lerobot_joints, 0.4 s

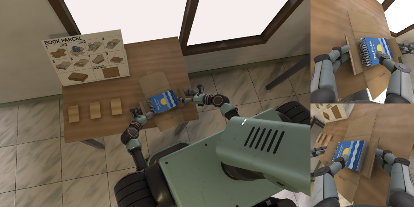R joints -22 7 99 57 -42 59, 423 -150 67, 62 53 -59, 26 -84 -48, 63, tips 0 -41 146, 12 37 147, -12 41 147. L joints -19 -4 97 48 -48 55, 433 82 68, 57 -57 -59, -33 -82 47, 63, tips 0 42 145, 12 -37 146, -12 -40 146. Torso joints 801. Base. Camera 116 178 1151, 29 -14 -95, -40 -92 2
{"right_j1.pos": -22.2, "right_j2.pos": 6.8, "right_j3.pos": 99.2, "right_j4.pos": 56.7, "right_j5.pos": -42.0, "right_j6.pos": 58.5, "right_grip.pos": 50, "right_thumb_x.pos": 0.0, "right_thumb_y.pos": -41.4, "right_thumb_z.pos": 145.7, "right_index_x.pos": 11.5, "right_index_y.pos": 36.7, "right_index_z.pos": 146.7, "right_middle_x.pos": -11.5, "right_middle_y.pos": 41.1, "right_middle_z.pos": 147.1, "left_j1.pos": -18.9, "left_j2.pos": -4.0, "left_j3.pos": 97.3, "left_j4.pos": 47.5, "left_j5.pos": -47.5, "left_j6.pos": 54.6, "left_grip.pos": 50, "left_thumb_x.pos": 0.0, "left_thumb_y.pos": 41.6, "left_thumb_z.pos": 145.4, "left_index_x.pos": 11.5, "left_index_y.pos": -37.4, "left_index_z.pos": 146.4, "left_middle_x.pos": -11.5, "left_middle_y.pos": -40.4, "left_middle_z.pos": 146.4, "t1.pos": 801.1, "forward.pos": 0.0, "left.pos": 0.0, "turn_left.pos": 0.0}

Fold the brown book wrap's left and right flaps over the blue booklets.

{"right_j1.pos": -17.5, "right_j2.pos": 6.5, "right_j3.pos": 100.8, "right_j4.pos": 55.5, "right_j5.pos": -54.3, "right_j6.pos": 65.8, "right_grip.pos": 51, "right_thumb_x.pos": 0.0, "right_thumb_y.pos": -41.1, "right_thumb_z.pos": 145.6, "right_index_x.pos": 11.5, "right_index_y.pos": 38.5, "right_index_z.pos": 146.7, "right_middle_x.pos": -11.5, "right_middle_y.pos": 41.0, "right_middle_z.pos": 147.2, "left_j1.pos": -14.9, "left_j2.pos": -2.4, "left_j3.pos": 97.3, "left_j4.pos": 53.1, "left_j5.pos": -59.5, "left_j6.pos": 52.8, "left_grip.pos": 51, "left_thumb_x.pos": 0.0, "left_thumb_y.pos": 41.8, "left_thumb_z.pos": 145.4, "left_index_x.pos": 11.5, "left_index_y.pos": -38.4, "left_index_z.pos": 146.4, "left_middle_x.pos": -11.5, "left_middle_y.pos": -40.5, "left_middle_z.pos": 146.4, "t1.pos": 801.1, "forward.pos": -0.1, "left.pos": 0.1, "turn_left.pos": 0.0}
